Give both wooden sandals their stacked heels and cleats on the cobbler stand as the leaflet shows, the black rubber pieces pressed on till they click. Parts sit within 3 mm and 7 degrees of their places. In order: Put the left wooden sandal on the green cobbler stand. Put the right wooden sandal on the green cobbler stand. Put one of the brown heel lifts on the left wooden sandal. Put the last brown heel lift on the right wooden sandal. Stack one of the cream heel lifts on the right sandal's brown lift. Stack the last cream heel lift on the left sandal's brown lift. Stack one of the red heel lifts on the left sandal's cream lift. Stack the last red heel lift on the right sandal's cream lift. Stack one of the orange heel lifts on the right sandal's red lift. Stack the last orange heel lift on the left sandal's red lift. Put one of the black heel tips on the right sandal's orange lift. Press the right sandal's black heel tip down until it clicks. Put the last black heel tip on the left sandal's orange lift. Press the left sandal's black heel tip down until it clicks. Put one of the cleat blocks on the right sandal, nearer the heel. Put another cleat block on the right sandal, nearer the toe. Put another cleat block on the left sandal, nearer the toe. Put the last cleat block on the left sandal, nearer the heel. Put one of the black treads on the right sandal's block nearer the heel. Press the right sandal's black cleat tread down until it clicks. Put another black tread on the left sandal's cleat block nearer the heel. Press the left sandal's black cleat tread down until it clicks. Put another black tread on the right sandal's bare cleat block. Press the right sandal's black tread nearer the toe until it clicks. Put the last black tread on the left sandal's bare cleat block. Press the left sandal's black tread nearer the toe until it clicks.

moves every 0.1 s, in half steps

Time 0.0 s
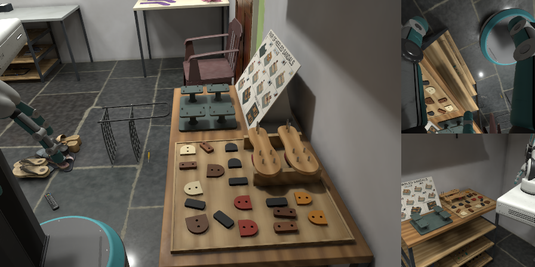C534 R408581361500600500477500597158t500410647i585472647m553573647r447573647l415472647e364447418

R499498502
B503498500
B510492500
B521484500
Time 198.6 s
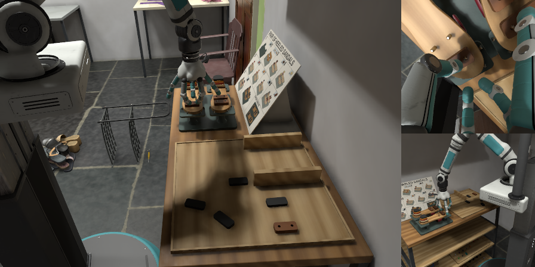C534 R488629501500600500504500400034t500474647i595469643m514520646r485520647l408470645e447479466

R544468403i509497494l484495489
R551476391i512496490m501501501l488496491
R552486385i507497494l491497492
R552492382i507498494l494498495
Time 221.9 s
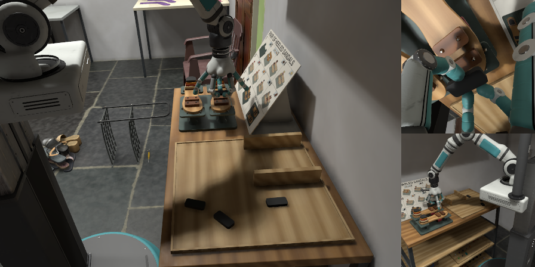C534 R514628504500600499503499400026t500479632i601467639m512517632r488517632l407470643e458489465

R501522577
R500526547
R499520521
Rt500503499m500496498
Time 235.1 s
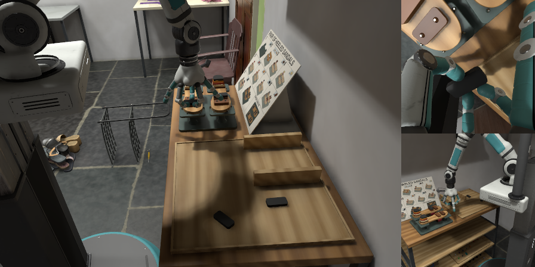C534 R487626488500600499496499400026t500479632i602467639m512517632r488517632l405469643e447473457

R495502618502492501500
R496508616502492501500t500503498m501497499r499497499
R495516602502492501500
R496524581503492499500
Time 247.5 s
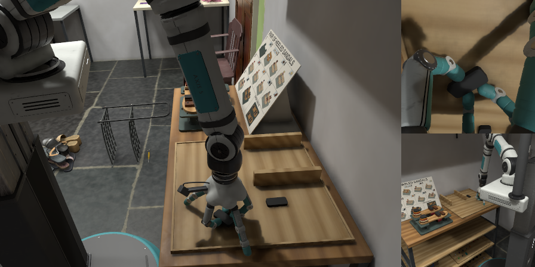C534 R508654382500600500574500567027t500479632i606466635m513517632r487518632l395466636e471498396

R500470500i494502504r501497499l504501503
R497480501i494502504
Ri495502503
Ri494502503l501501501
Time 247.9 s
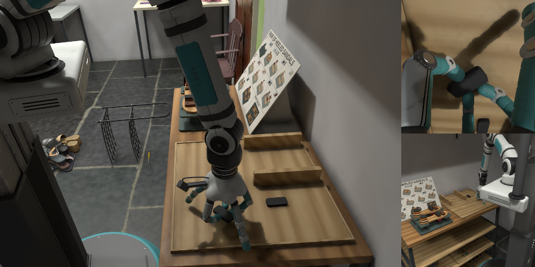C534 R508651382500600500574500567027t500479632i599468640m513517633r487518632l398466638e470495396

R500498500
R500496500i495501503m499497498
R499484506500498500500
R498470515500496500500
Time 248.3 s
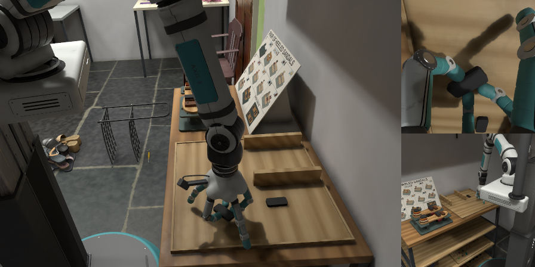C534 R508649383500600500573500568027t500479632i594469643m513517632r487518632l398467639e469494397

R500456539501492498500
R502450567503488499500
R503452593504482500500
R501458608504480500500
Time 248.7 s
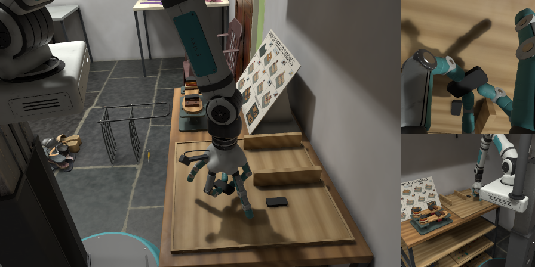C534 R509640399500600502566498575027t500479632i593469643m513517632r487518632l398467639e466486405

R501466615504478500500
R502470618505476499500
R501476619507476500500
R504478619507478500500
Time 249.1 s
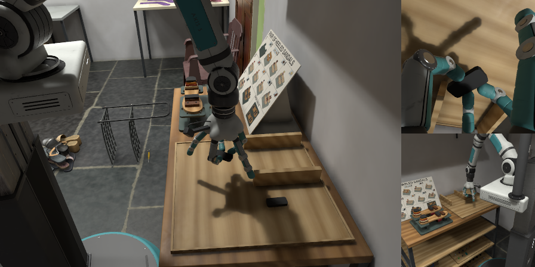C534 R510634424500600505552496585027t500479632i593469643m513517632r487518632l398467639e464481420

R504482619507478500500
R504484619507476497500
R501486619507476497500
R503488620505476499500
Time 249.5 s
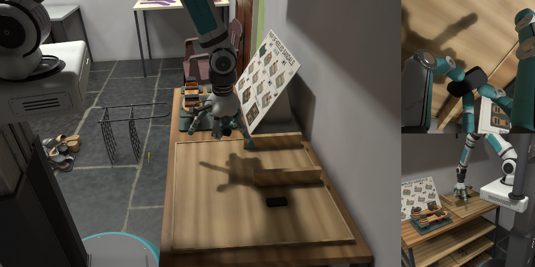C534 R512631450500600509537492593027t500479632i593469643m513517632r487518632l398467639e463480434

R504490619505476499500
R504492619508476498500
R502492618508478498500
R502494618507478497500
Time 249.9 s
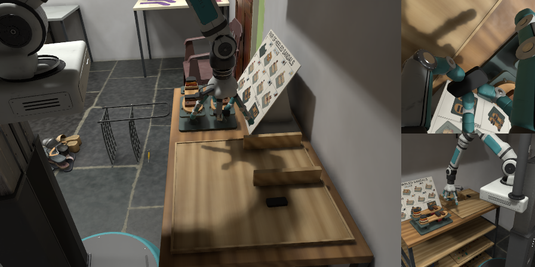C534 R513630473499599512522489597027t500479632i593469643m513517632r487518632l398467639e461482446

R504498619507476497500
R505502617507476497500
R503506604507480497500
R502508590507482497500
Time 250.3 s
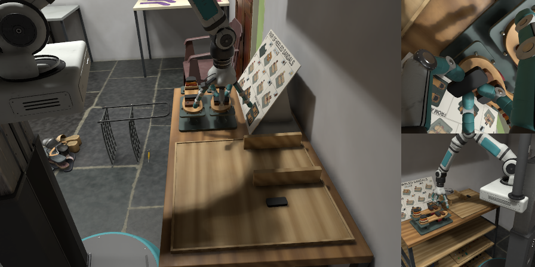C534 R514631500499599515504485599027t500479632i593469643m513517632r487518632l398467639e460487458

R502510564507486497500
R501514538504492498500
R500508516t500502500r501497498
hold
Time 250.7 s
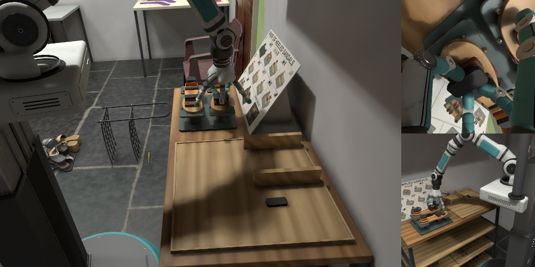C534 R514633508499599517498483599027t500478632i593469643m513517632r487517632l398467639e461492463

hold
hold
hold
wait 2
R499498495
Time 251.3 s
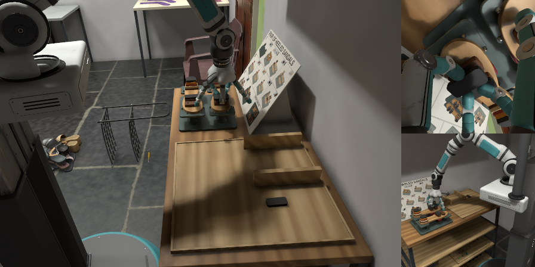C534 R514633508500598517498483598027t500478633i593469643m513517632r487517632l398467639e461492463

hold
hold
hold
R498506499t500503498m500497498r500497499
R498512499
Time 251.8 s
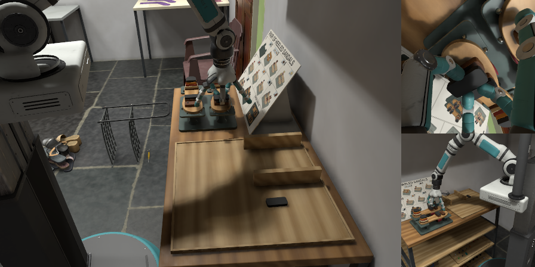C534 R515633508500598517499483598027t500478633i593469643m513517632r487517632l398467639e461492463

R499510497500502500500
R499502497
hold
hold
Rt500502499m500498499r500499499
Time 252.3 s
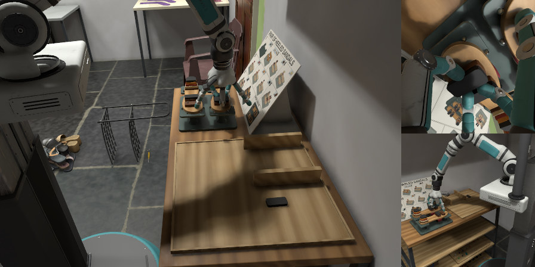C534 R515635508500598517499483598027t500478633i593469643m513517632r487517632l398467639e461493463

Rt500501500m500499500r500499500
Rt500499500m500501500r500501500
Rm501501500r499501500
Rt500498500
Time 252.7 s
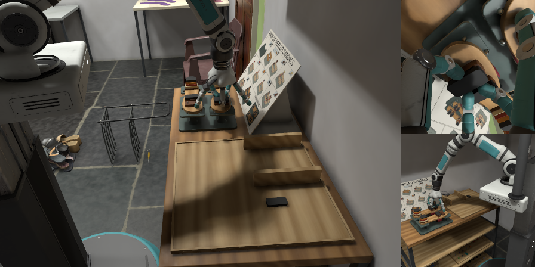C534 R515635508500599517499483599029t500477633i593469643m513518632r487518632l398467639e461493463

Rm501501500r499501500
Rt500496500m502503500r498503500
Rt500497500
hold
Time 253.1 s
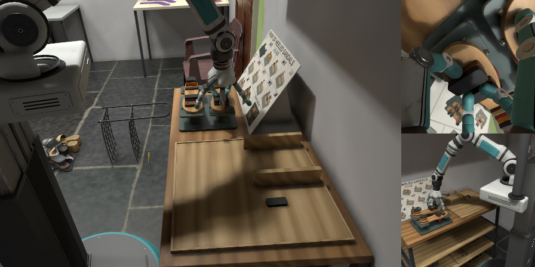C534 R515635508500599517499483599034t500474633i593469643m515520632r485520632l398467639e461493463

Rr499501500
Rm501501500
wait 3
R499496497
R499494497
R499490497i507498496l496499497
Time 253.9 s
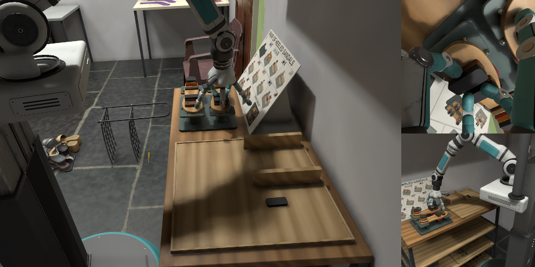C534 R515635508500598517499483598037t500473633i593469643m516521632r485521632l398467639e461493463

R498484499i513496492l494498495
R497484498491500499500i513496491l495498496
R497490498472498500500i511497492l496498497
R499496497468500499500t500504500i509497492m498498501r502498501l492497493
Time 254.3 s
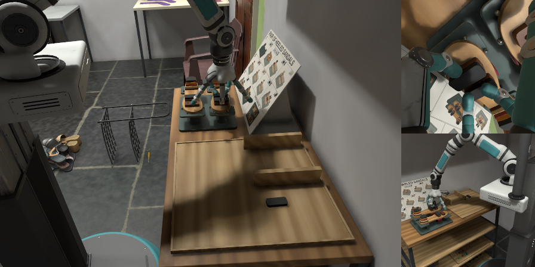C534 R514633507499600509499491600037t500473633i606465635m516521632r485521632l394466636e460492465

R501500498480500498500t500507500m496495501r504495501
R499500497494500499500t500510499i503499497m494493500r506492500
Rt500511500m494491500r506491500
Rt500504500m497495500r503495500
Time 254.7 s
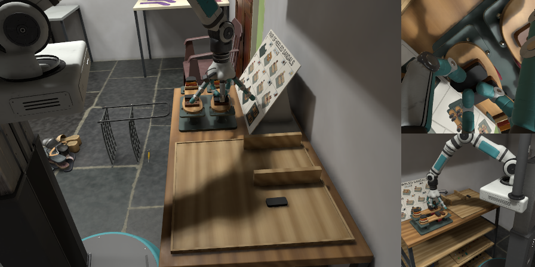C534 R515633507500600500499500600019t500483633i610464631m511515633r490514633l388463630e459494468

Rt500504500m497495500r503496500
Rt500502498i502500498m498498498r502497498
R499498497t500501499m499499499r501499499
R499500497t500501500
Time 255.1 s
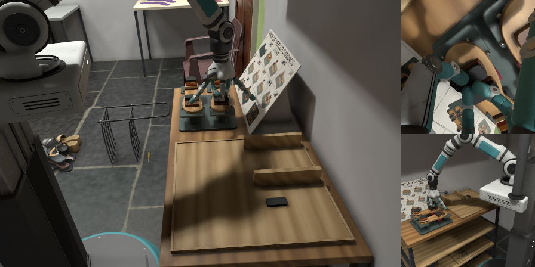C534 R515633507500600500499500600010t500487632i610464632m508511632r492511633l387463629e459494468

R499504497t500502499i502499498m499498499r501498499l501500500
R499510497t500500501i503499497m500500501r500500501l500500499
R499512497t500501500m499500500r501500500l499500499
R498514496t500503498i501500499m498498498r502498498l502501502
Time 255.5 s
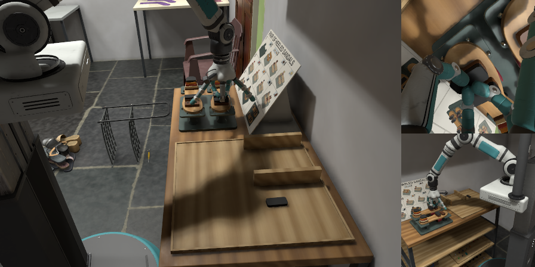C534 R515634507500600500499500600008t500488631i610464632m508510631r493509632l388463629e460495468

R498520496t500506496i498501502m496496496r503495496l504501504
R498524496t500506496i495501504m496495496r504495496l506502505
R496526495i494502505l506502505
R495524492i494502504m496498500l506502505
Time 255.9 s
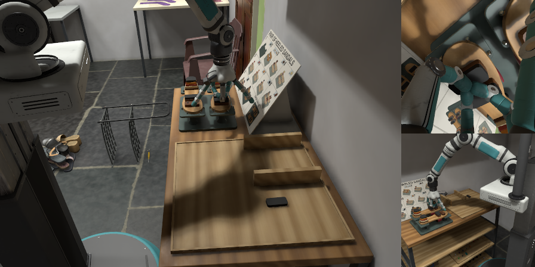C534 R515636508501600500499500600000t500494626i605466636m507506627r494505627l393465634e460496468

R495524492t500501501i495502504l506502505
Ri496501503l506502504
Rt500502500i495501503l506502504
Ri498500501l506502504
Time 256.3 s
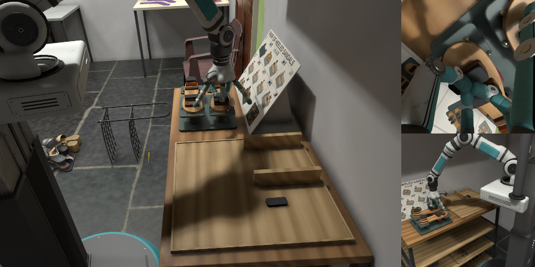C534 R515636508501600501499499600000t500494626i600468640m507506627r494505627l400467639e460496468

R495516492r503498500l507502504
R495502492i498501501
R495488485l504502502
R495476474i497501502l504502502
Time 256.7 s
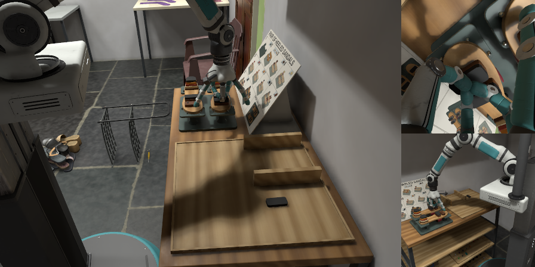C534 R515635507500600500499500600000t500494628i597468642m506506628r494506629l407470643e460495468

R498470452t500501500i499500500r503499499l502501501
R505472426t500493502i506498496m502506501r498506501l492497496
R513478400500498500500t500486504i511496492m506512503r492514503l487496492
R519484386t500482504i513496491m507512502r493513502l487496491
